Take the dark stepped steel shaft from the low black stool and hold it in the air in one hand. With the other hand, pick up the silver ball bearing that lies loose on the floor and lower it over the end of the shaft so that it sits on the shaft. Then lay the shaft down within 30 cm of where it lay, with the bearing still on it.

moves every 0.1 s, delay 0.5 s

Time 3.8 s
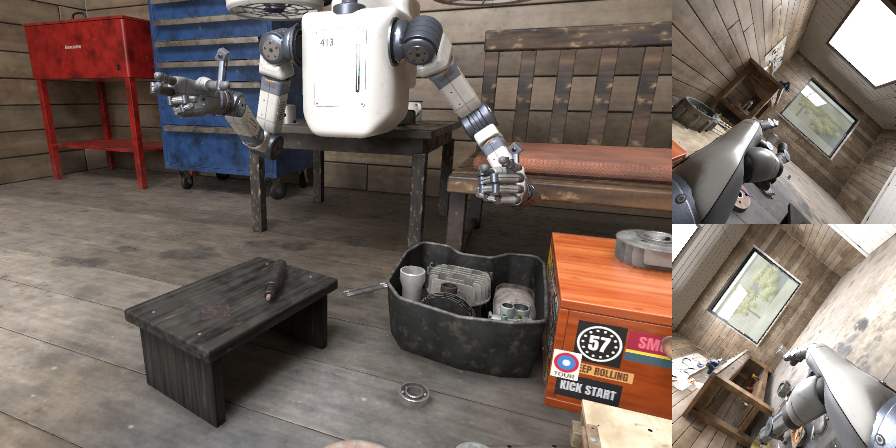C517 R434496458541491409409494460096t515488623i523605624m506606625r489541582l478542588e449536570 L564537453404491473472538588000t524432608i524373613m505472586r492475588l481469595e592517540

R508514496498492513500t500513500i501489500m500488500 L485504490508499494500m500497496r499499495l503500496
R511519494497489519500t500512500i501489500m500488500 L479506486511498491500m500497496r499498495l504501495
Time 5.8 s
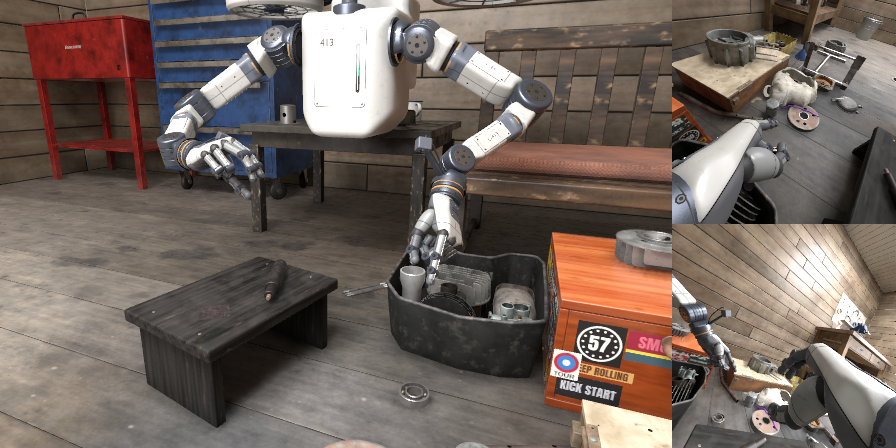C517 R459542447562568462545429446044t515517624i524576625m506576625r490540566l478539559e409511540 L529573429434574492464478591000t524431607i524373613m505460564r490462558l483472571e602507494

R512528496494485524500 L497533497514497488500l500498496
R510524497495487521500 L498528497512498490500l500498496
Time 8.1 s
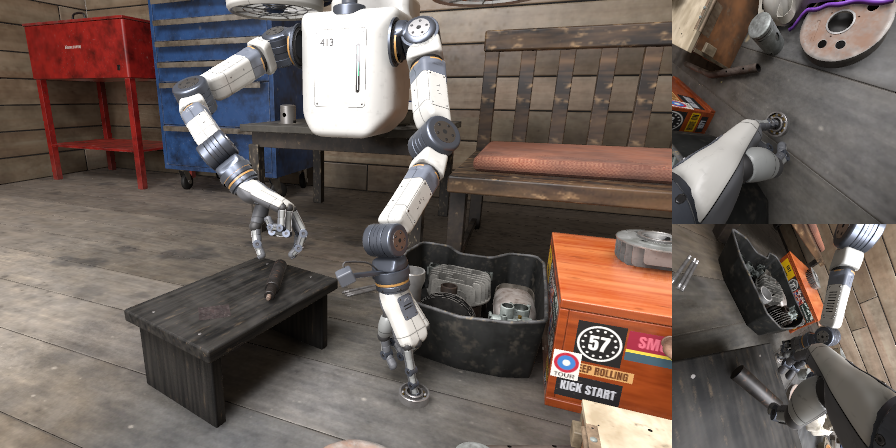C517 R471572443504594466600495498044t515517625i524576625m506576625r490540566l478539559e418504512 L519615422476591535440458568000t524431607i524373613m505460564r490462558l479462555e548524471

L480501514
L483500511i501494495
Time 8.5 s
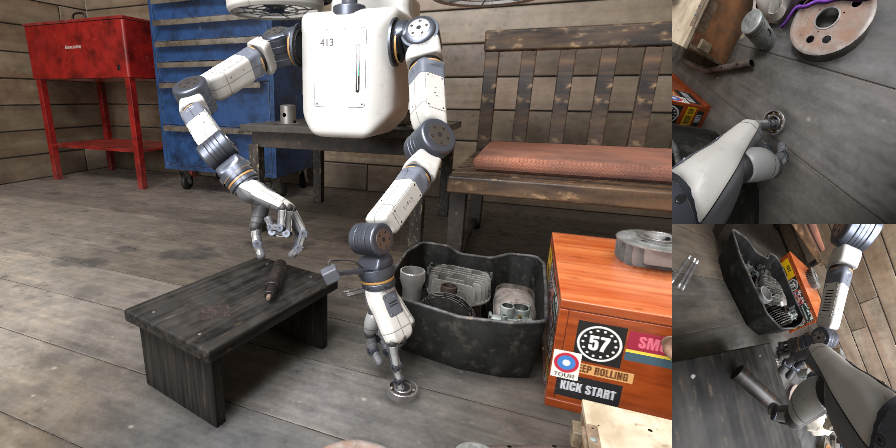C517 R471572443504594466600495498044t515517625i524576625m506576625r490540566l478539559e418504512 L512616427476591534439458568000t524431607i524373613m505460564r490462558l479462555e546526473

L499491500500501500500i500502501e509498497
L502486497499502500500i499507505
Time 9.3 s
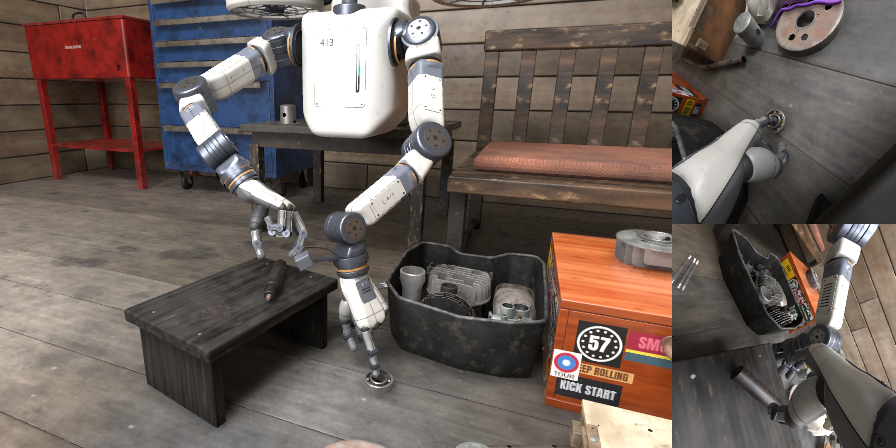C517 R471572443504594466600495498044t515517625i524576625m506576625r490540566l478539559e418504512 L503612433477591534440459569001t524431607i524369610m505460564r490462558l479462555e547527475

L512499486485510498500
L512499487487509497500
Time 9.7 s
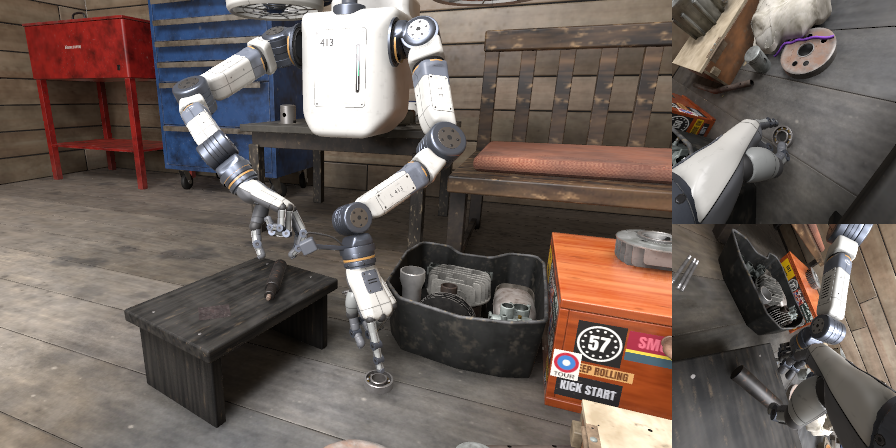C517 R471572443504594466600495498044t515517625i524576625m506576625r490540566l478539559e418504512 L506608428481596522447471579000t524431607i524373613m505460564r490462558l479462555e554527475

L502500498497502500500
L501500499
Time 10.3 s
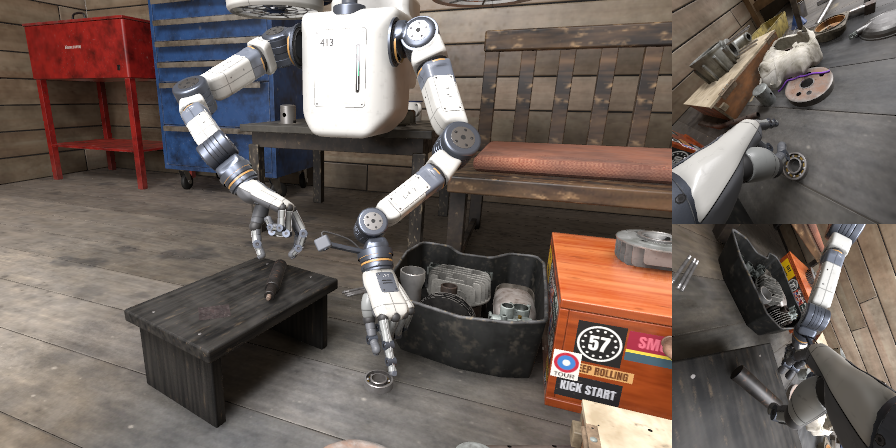C517 R471572443504594466600495498044t515517625i524576625m506576625r490540566l478539559e418504512 L514608419487599496463499593000t524431607i524373613m505460564r490462558l479462555e562527477

Lt496528516i500509506m500500523r500500502
Lt493559519i500515508m500474552l500500501
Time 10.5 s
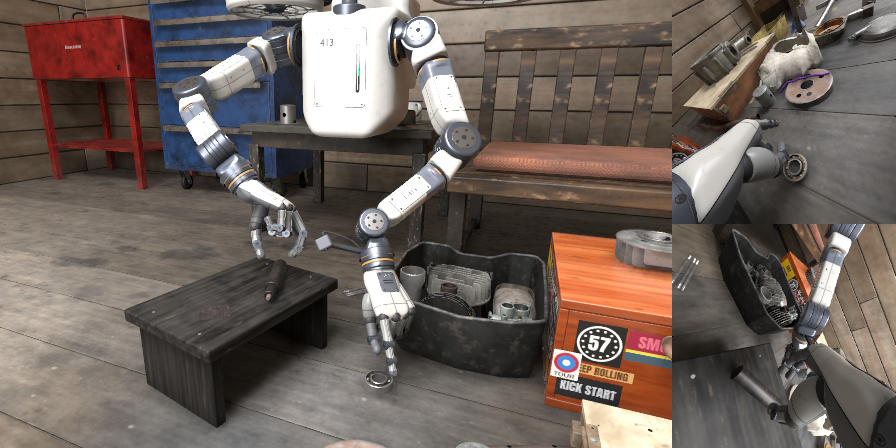C517 R471572443504594466600495498044t515517625i524576625m506576625r490540566l478539559e418504512 L514608418487599495464500593000t524431607i524373613m505460564r490462558l479462555e562527478

Lt493562511i500515508m501441553r500499505l500500502
Lt495550500i500511505m501443532l500499504
Lt498528496m501464508r500500503
Lt499514497m500482500r500500502
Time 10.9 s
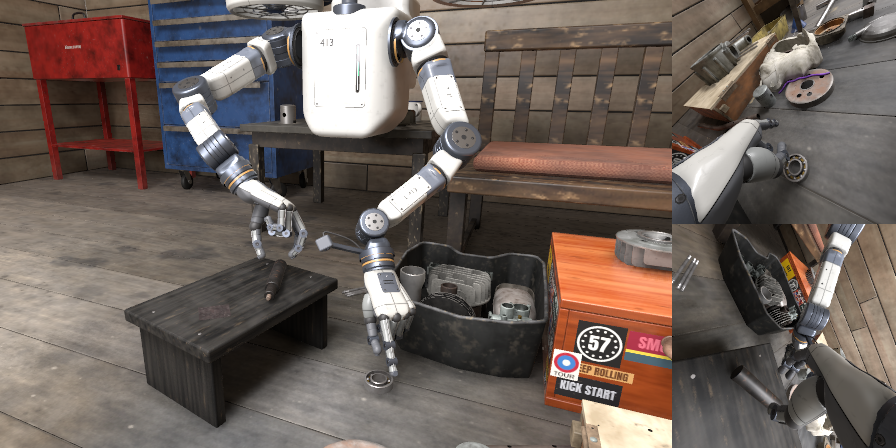C517 R471572443504594466600495498044t515517625i524576625m506576625r490540566l478539559e418504512 L514608418487599495464500593000t524432608i524374614m505460565r490462558l479462555e562527478

Lr500499501l501500501
Lr500499501
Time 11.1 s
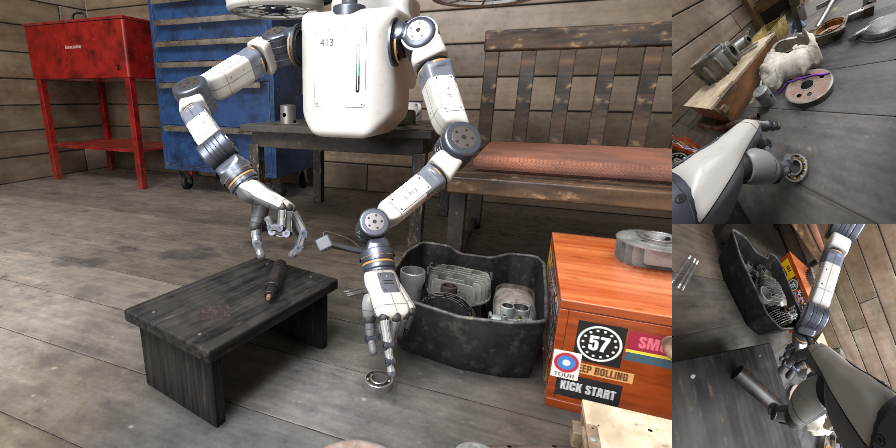C517 R471572443504594466600495498044t515517625i524576625m506576625r490540566l478539559e418504512 L514608418487599495464500593024t520460623i524383619m505459593r490462560l479462555e562527478

Lr500499501
Lr500499501
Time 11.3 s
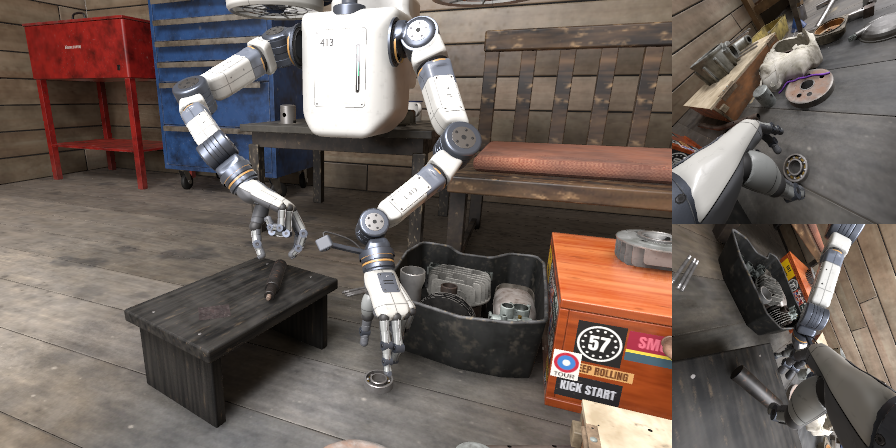C517 R471572443504594466600495498044t515517625i524576625m506576625r490540566l478539559e418504512 L514608418487599495464500593082t516499626i524391623m506411625r490461563l478462557e562527478

hold
hold
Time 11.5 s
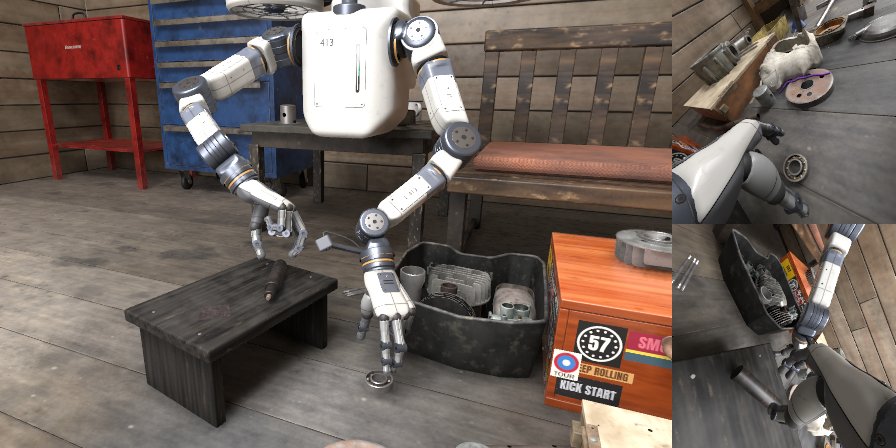C517 R471572443504594466600495498044t515517625i524576625m506576625r490540566l478539559e418504512 L514608418487599495464500593096t515510624i524393624m506399626r490461564l478461559e562527478

hold
hold
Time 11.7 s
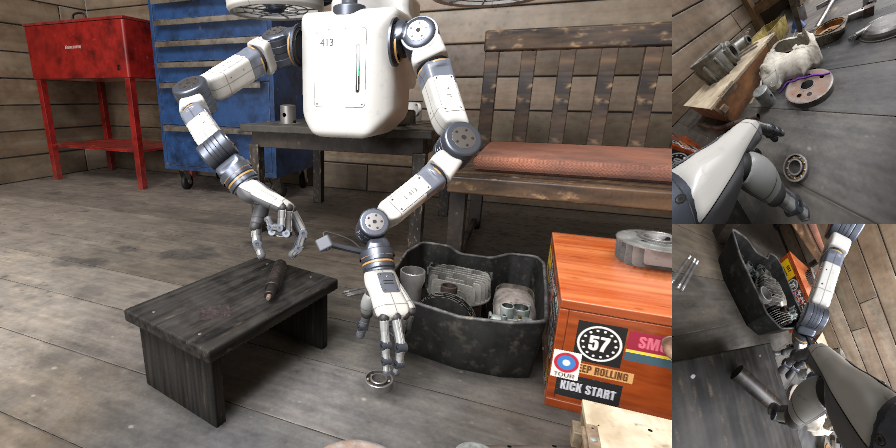C517 R471572443504594466600495498044t515517625i524576625m506576625r490540566l478539559e418504512 L514608418487599495464500593096t515512623i524394624m506394625r490460565l479461559e562527478

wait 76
R499504498502500500500 Lt500486502i500514502m500510500
R498507496505500500500 Lt500484502i500516502m500512500
R497512495508500500500 Lt500487501i500513501m500511500
R497516495510500500500 Lt500498500i500499500m500501500
R499516496509500500500 Lt500484500i499506500m500508500r500500498l500499498
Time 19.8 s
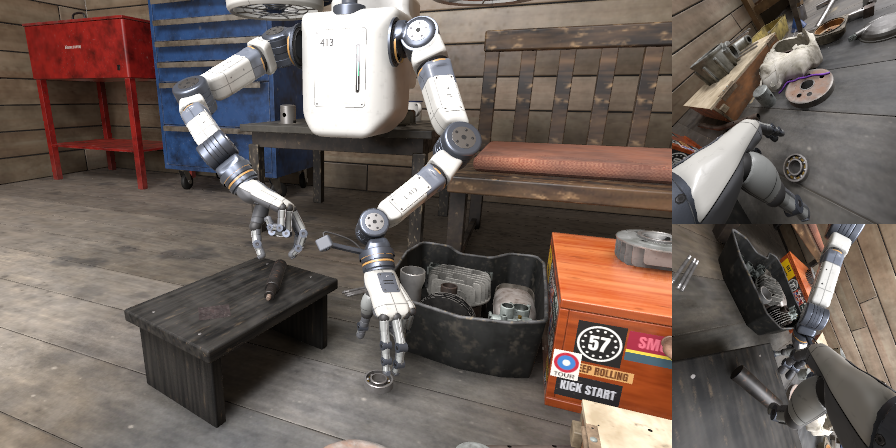C517 R471572443504594466600495498044t515517625i524576625m506576625r490540566l478539559e418504512 L514608418487599495464500593096t515512623i524394624m506394625r490460566l479461559e562527478

R499514497506500500500 Lt500497500i500500499m500502500r500500501l500499500
R499512499503500500500 Lt501483499i500509500m500510499r500500499l500500499
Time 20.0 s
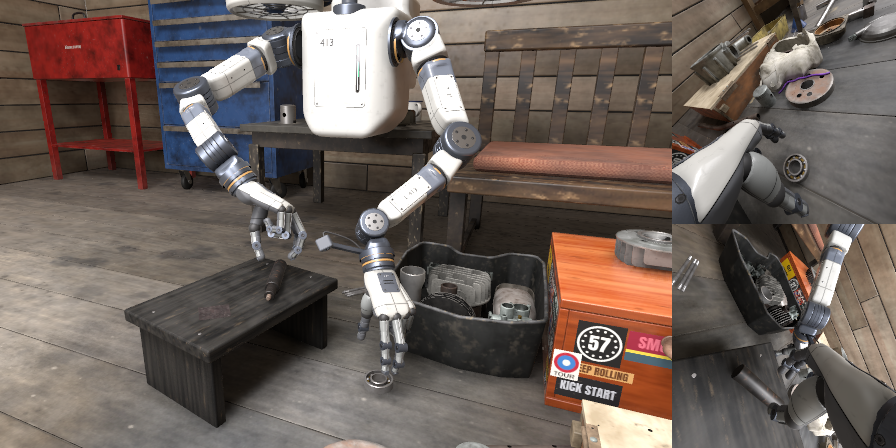C517 R470573442504595468600495498044t515517625i524576625m506576625r490540566l478539559e419504511 L514608418487599495464500593088t515504625i524403626m506400626r490460566l479461559e562527478

R500509500 Lt500507499i501499500m500501500r500500501l500501501
R501506500
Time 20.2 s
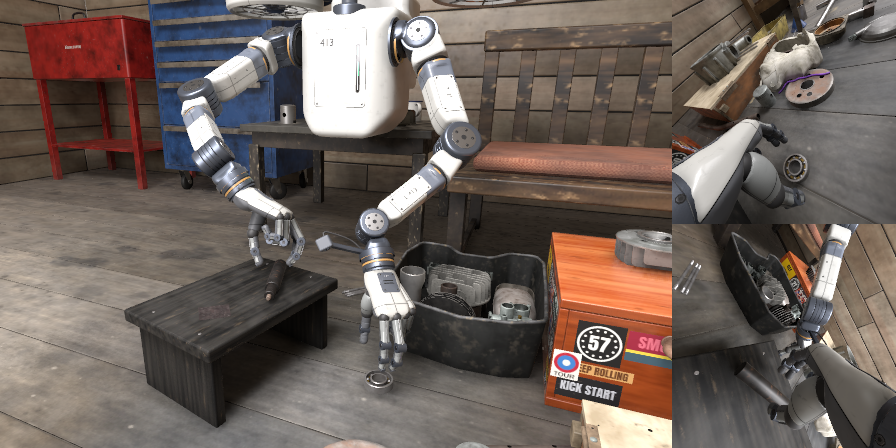C517 R469576441504597474600495497044t515517625i524576625m506576625r490540566l478539559e422505509 L514608418487599495464500593074t515497625i524410626m506406625r490460566l479461559e562527478

R500504500 Ll500500501
hold
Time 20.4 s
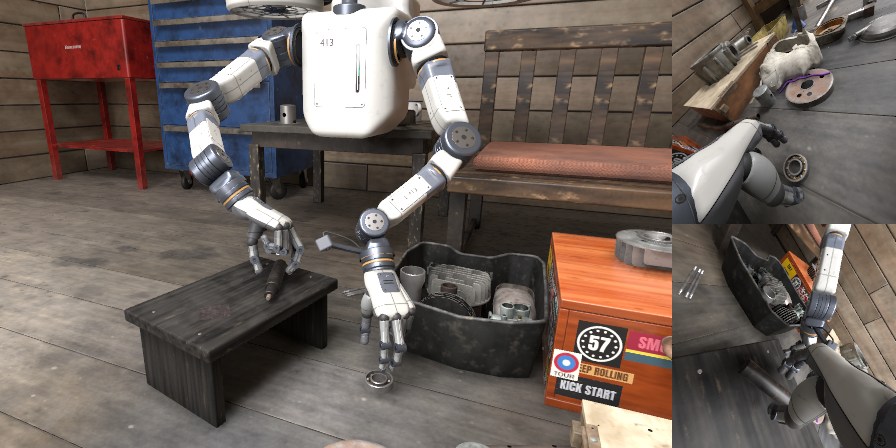C517 R469579441504598481600495497044t515517625i524576625m506576625r490540566l478539559e427506506 L514608418487599495464500593065t515490625i523411626m506409626r490460565l479461558e562527478

hold
hold
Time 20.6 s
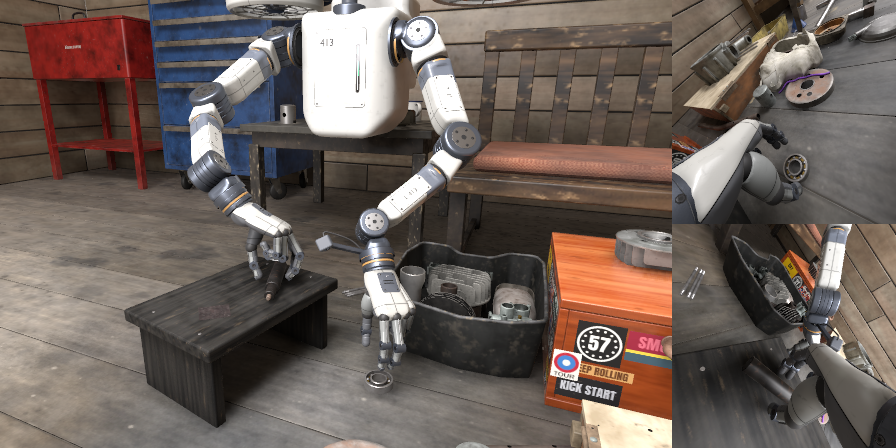C517 R469582441504598482600495497044t515517625i524576625m506576625r490540566l478539559e430508504 L514608418487599495464500593056t516485625i524414626m506413625r490460565l479461559e562527478

R499500499t500506500i500495500m500495500
R499499498
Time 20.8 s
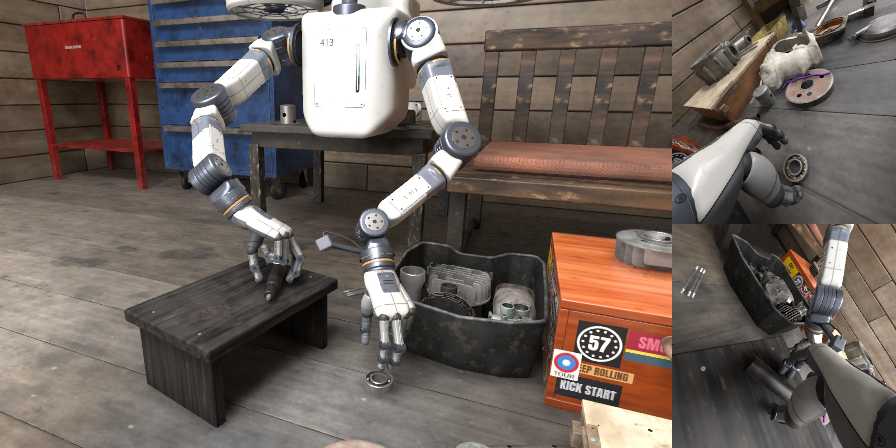C517 R469583441504598482600495497044t515517625i524576625m506576625r490540566l478539559e431508504 L514608418487599495464500593067t515493625i524411626m506411625r490460566l479461559e562527478

Rt500506500i500495500m500495500
Rt500505500i500496500m500495500
Rt500504500i500496500m500495500
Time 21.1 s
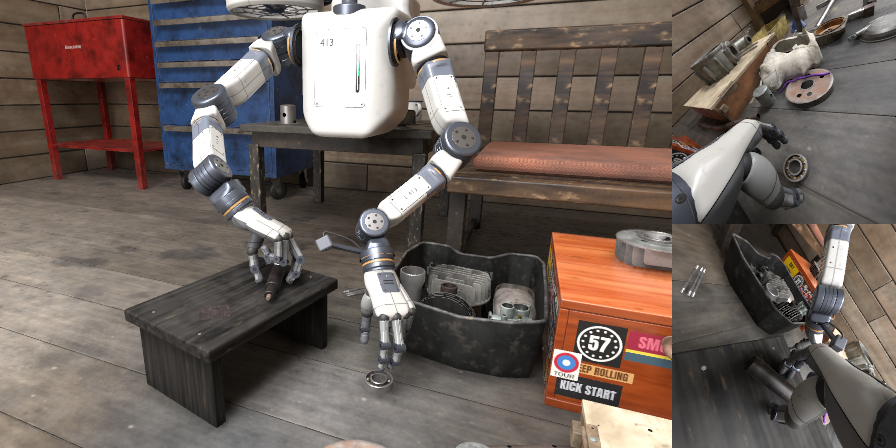C517 R469583441504598482600495497044t515517625i524576625m506576625r490540566l478539559e431508504 L514608418487599495464500593070t515496624i524411626m506411626r490460566l478461560e562527478

Rt500504500i500495500m500495500
Rt500505500i500496500m500495500
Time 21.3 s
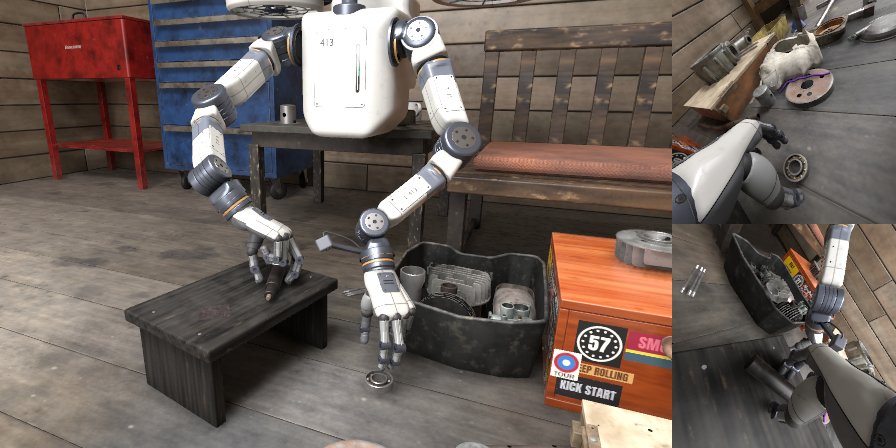C517 R469583440504598482600495497038t515520625i524574625m506573625r490540566l478539559e431508504 L514608418487599495464500593070t515496624i524411626m506411626r490460566l478461560e562527478

Rt500505500i500495500m500499500
Rt500501499i500499500m500498499
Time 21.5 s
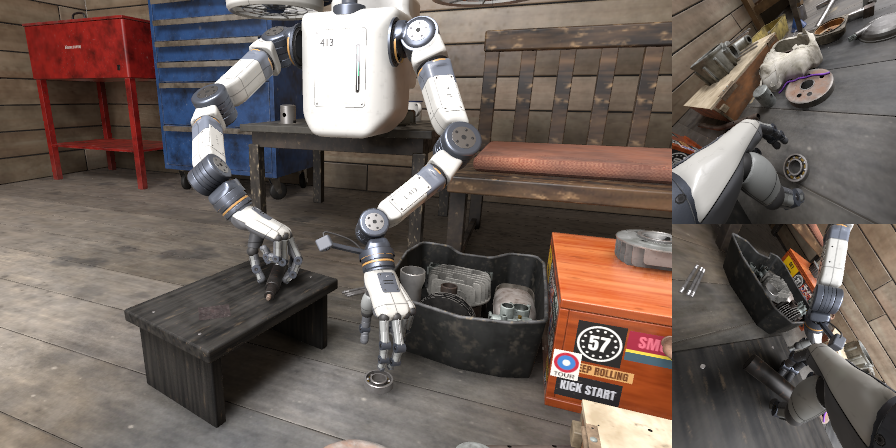C517 R469583440504598482600495497032t515524625i524571625m506570625r490540566l478539559e431508504 L514608418487599495464500593070t515496624i524411626m506411626r490460566l478461560e562527478

Rt501511496i499495498m500494497r500501499l501501499
Rt502521493i498491497m500489496r500500497l501501498
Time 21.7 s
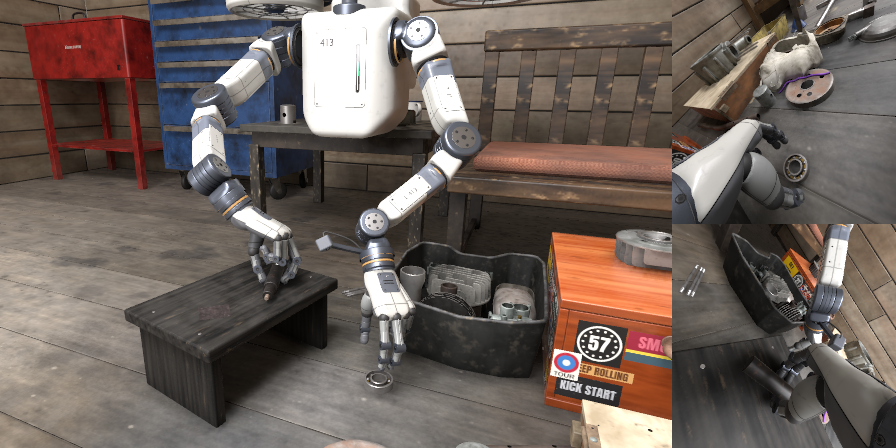C517 R469583440504598482600495497028t515526625i524569625m506568625r490540566l478539559e431508504 L514608418487599495464500593070t515496624i524411626m506411626r490460566l478461560e562527478

Rt502527490i498487496m499486494l501501497
Rr500500497 L501503499500498499500
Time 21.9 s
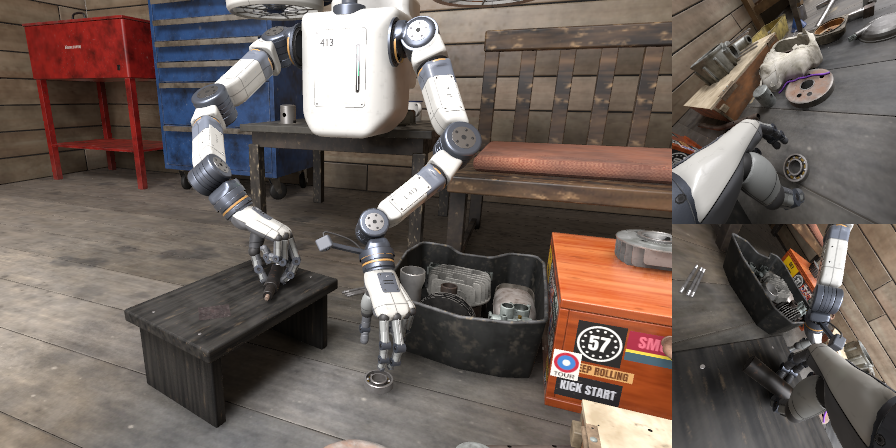C517 R469583440504598482600495497023t515528625i524566625m506566626r490540566l478539559e431508504 L514608418487599495464500593070t515496624i524411626m506411626r490460566l478461560e562527478

Rt502525491r500500497l500500498 L502507497500495499500
R500498500r500500497l500500498 L503513495501492498500
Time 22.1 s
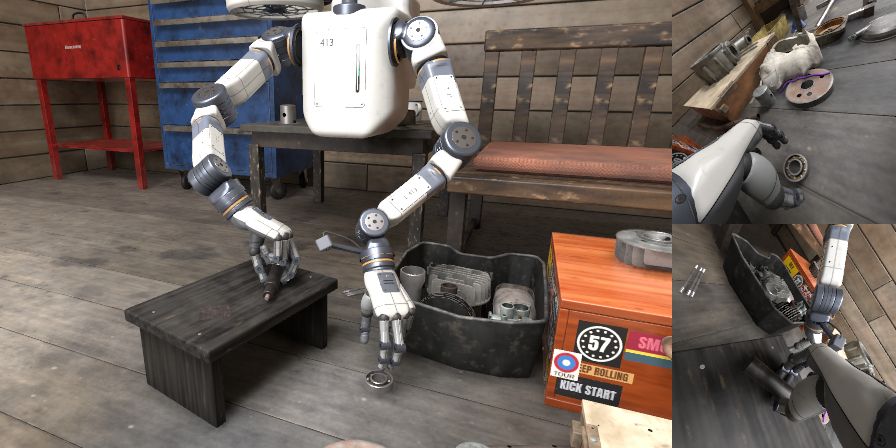C517 R469583440504598482600495497023t515528625i524566626m506566626r490540566l478539559e431508504 L514608418487599495464500593070t515496624i524411626m506411626r490460566l478461560e562527478

R500496499r500500497l500500498 L504518495502490498500
R500492499 L502518497502491498500
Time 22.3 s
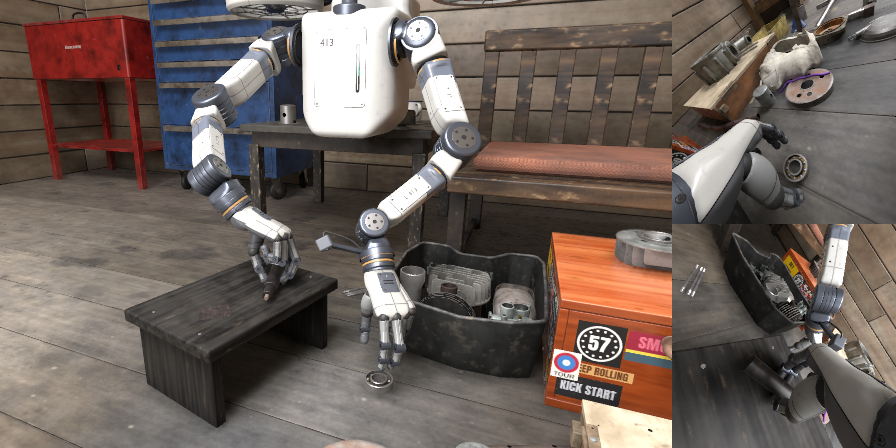C517 R469583440504598482600495497021t516529624i524565625m507565625r490540564l479539558e431508504 L514608418487599495464500593070t515496624i524411626m506411626r490460566l478461560e562527478

R500488500m500487495r500501497l500501498 L501516498501493498500
R500485500 L501513500500496499500
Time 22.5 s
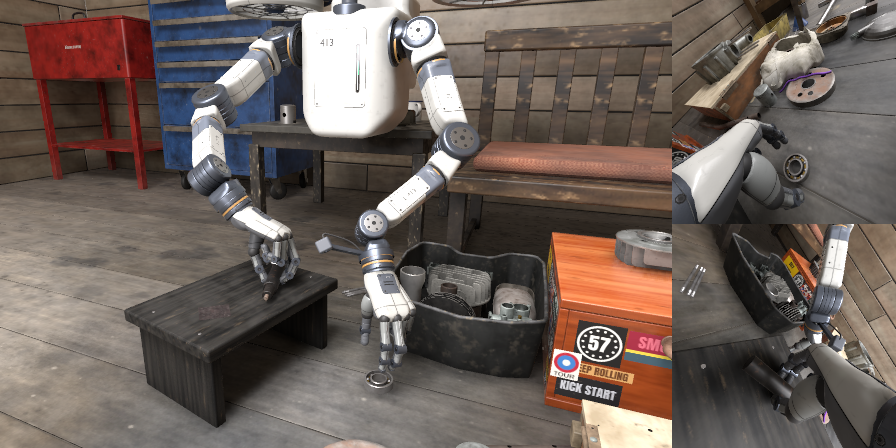C517 R469583440504598482600495497020t515530624i524565625m506565625r490540562l479540556e431508504 L514609418488599494462501592070t515496624i524411626m506411626r490460566l478461560e561527478

R500482499 L501509500
R499484499r499501499l500501498 L500506500
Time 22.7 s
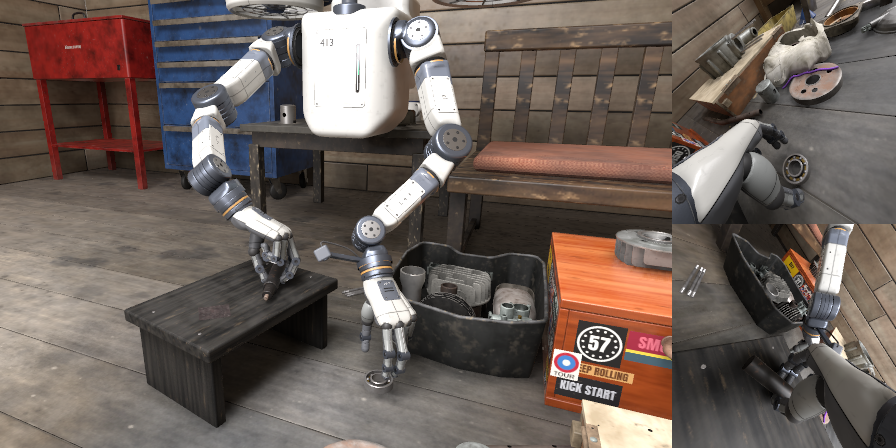C517 R469583440504598482600495497020t515530624i524565625m506565625r490540560l479540555e431508504 L515612417490599495456500590070t515496624i524411626m506411626r490460566l478461560e557528478

R499490500501500500500 L499503500
R500495500 L500501500
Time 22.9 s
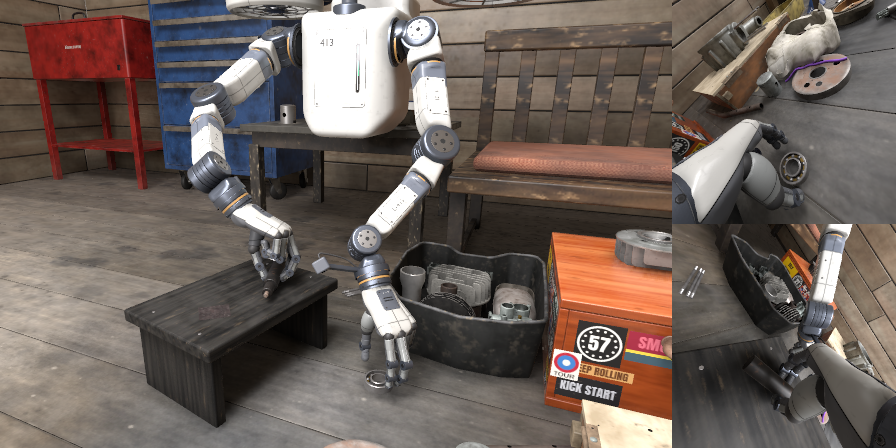C517 R469582440504598482600495497020t515530624i524565625m506565625r491540559l479540554e431508504 L516615416491600496451499587070t515496624i524411626m506411626r490460566l478461560e551529477

R501497500r500502499
hold
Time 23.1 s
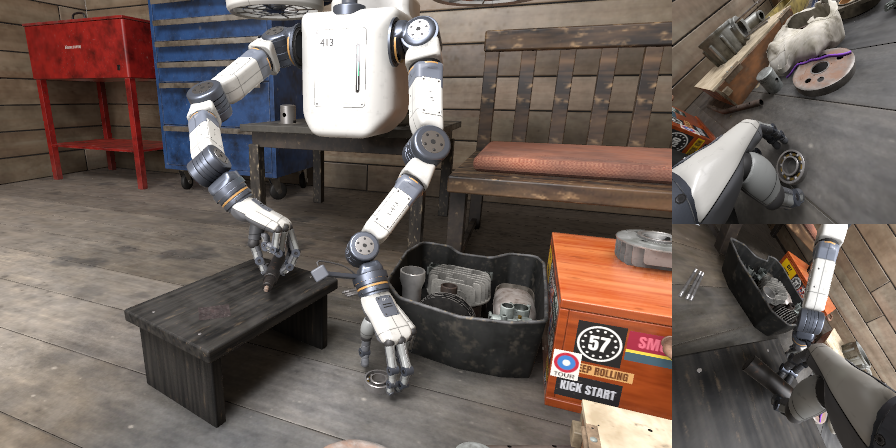C517 R469578440504598482600495497020t515530624i524565625m506565625r491541557l479541552e428506504 L516619416492600496448500585070t515496624i524411626m506411626r490460566l478461560e546529477

L500500500
R499499500 Lt500494500i500503500m500505500
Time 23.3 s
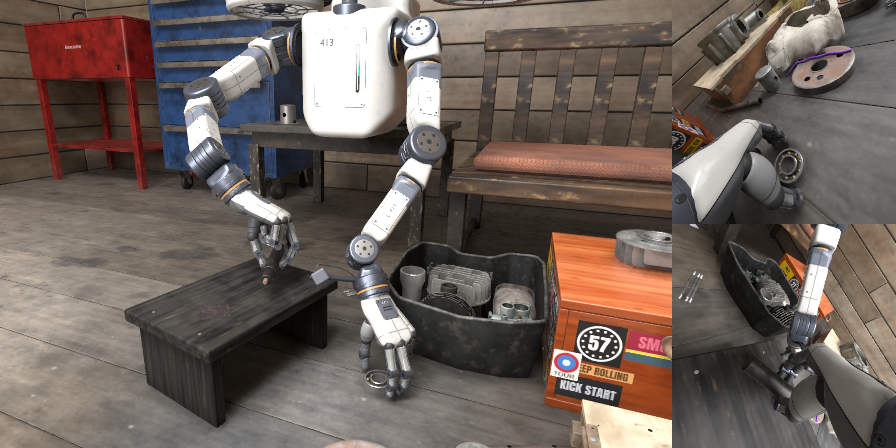C517 R469575440504598482600495497020t515530624i524565625m506565625r490541557l478541552e427505505 L516620416492600496448500585070t515496624i524411626m506411626r490460566l478461560e544529478

R499498500498499500500 L500501500
R500497501495498500500 L499501500t500494500m500505500
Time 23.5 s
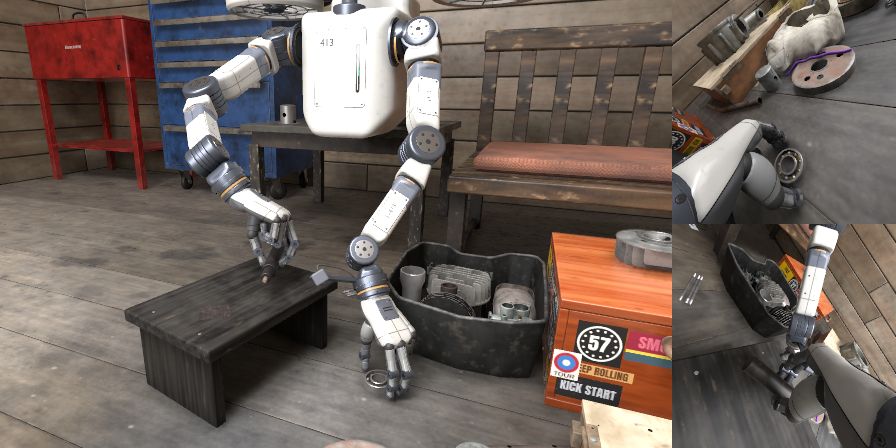C517 R469574440504598483600495497020t515530624i524565625m506565625r490542557l478542551e426504504 L516620416492600496448500585070t515496624i524411626m506411626r490460566l478461560e544529478

R500496501492498499500 Lt500495500i500503500m500505500
R500495502489497498500 Lt500496500i500503500m500505500
R499494502486496498500 Lt500496500i500503500m500505500
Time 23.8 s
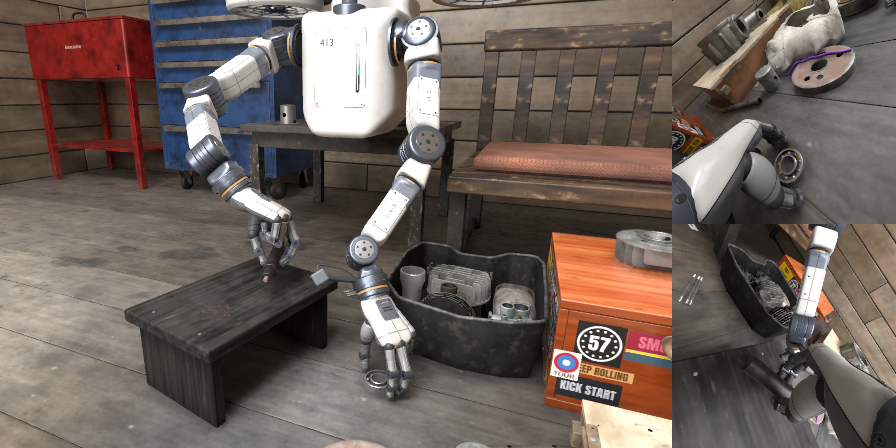C517 R469574440504598483600495497020t515530624i524565625m506565625r490543556l478542551e426504504 L516620416492600496448500585070t515496624i524411626m506411626r490460566l478461560e544529478

R500493502484495497500 Lt500496500i500504500m500505500
R500493502484495497500 Lt500496500m500505500
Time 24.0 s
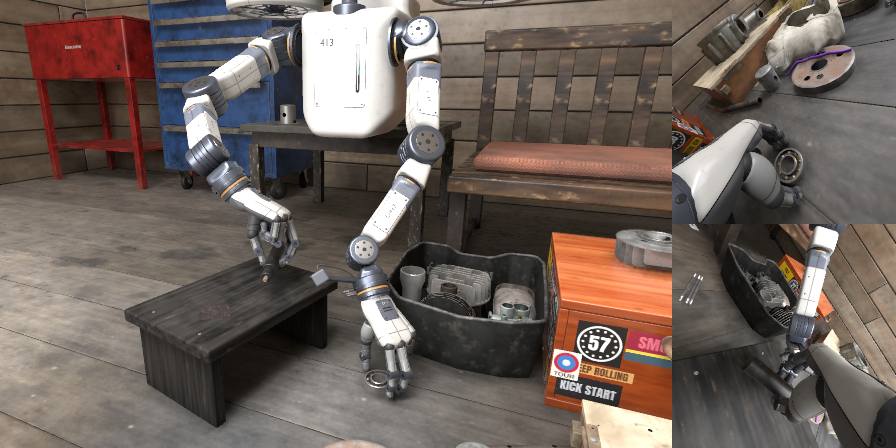C517 R469574440504598482600495497020t515530624i524565625m506565625r490543556l478542551e426504505 L516621416492600496448500585065t515493624i524413626m506413626r490460566l478461560e544529478

R499492503483496498500 Lt500501500i500504500m501501500
R499493503483496498500 Li500505500
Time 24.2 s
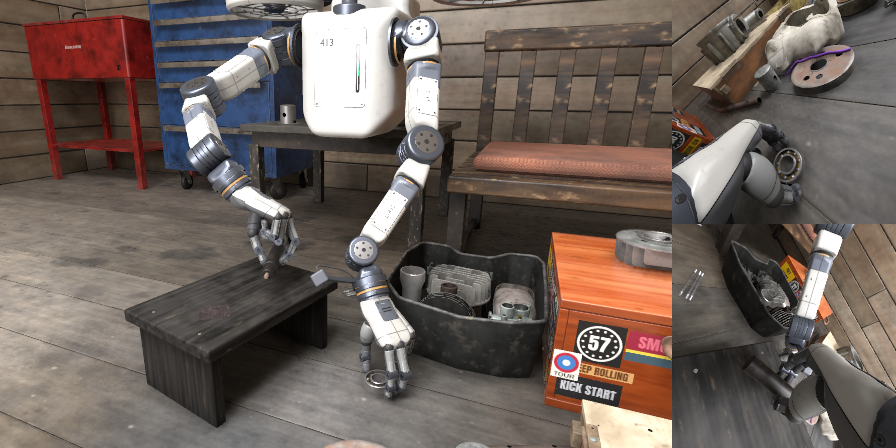C517 R469573440505597476600495500020t515530624i524565625m506565625r490543556l478542551e424504507 L515621416492600496448500585058t515489624i524414626m506417626r490460566l478461560e543529478

R500493502483495497500 Li500506499
R500493502483495497500 Li500506499
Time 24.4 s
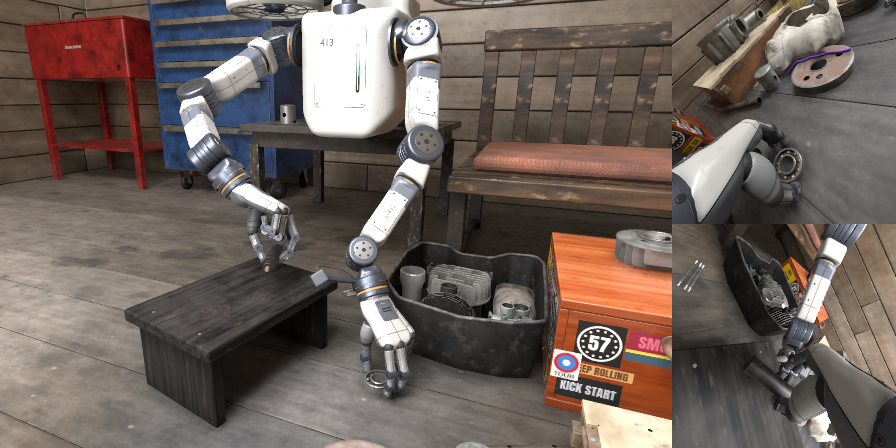C517 R469572440507594466600494503020t515530624i524565625m506565625r490543556l478542551e421505510 L515621416492600496448500585053t515486624i524416626m506420626r490460566l478461560e543529478

R499493502483495498500 Lt500494500i499503500m500503499
R500494502483495498500 Lt501483498i499506499m499508498r500500498l501500498
